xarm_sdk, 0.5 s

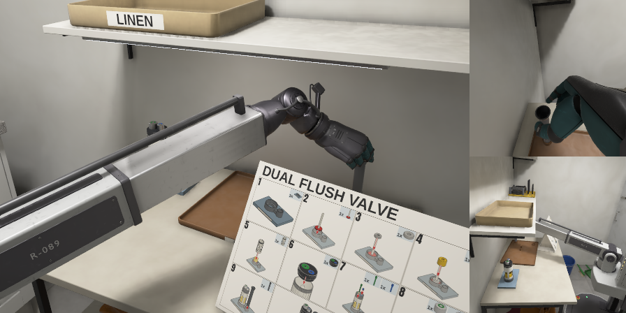R 963 -110 183, 65 10 -75, 17 -99 1, 24, tips 15 17 122, 15 77 123, 6 36 87, -8 31 78, -18 32 70. Base. Camera 119 -657 661, 57 69 -44, 76 -65 -1
arm.set_servo_cartesian([962.5, -110.2, 183.1, 179.5, -41.2, 9.9])
arm.set_gripper_position(221)
arm.move_thumb(15.3, 17.1, 121.9)
arm.move_index(15.1, 76.6, 122.7)
arm.move_middle(5.8, 36.1, 87.1)
arm.move_ring(-8.3, 30.9, 77.7)
arm.move_little(-18.4, 32.0, 70.5)
base.move(0.0, 0.0, 0.0)

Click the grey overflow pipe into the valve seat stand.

arm.set_servo_cartesian([968.6, -110.4, 170.5, 179.5, -41.3, 10.0])
arm.set_gripper_position(134)
arm.move_thumb(15.4, 24.2, 121.9)
arm.move_index(15.2, 70.3, 122.7)
arm.move_middle(5.7, 36.1, 87.1)
arm.move_ring(-8.3, 30.9, 77.3)
arm.move_little(-18.1, 32.1, 70.9)
base.move(-0.1, 0.1, 0.0)
